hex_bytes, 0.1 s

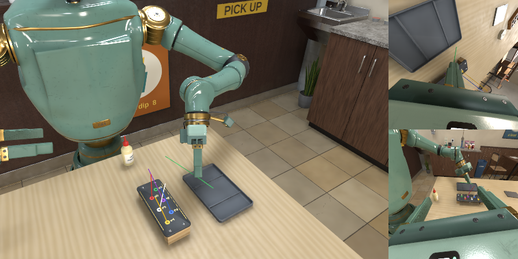R -316 365 480, 82 26 51, 57 -27 -77, 110. L 17 515 547, 2 79 -62, -5 -62 -79, 0. Camera 607, 1 57 82, 100 -1 0

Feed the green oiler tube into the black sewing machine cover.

80080080080080080000075680A7E87FE75C633FFF
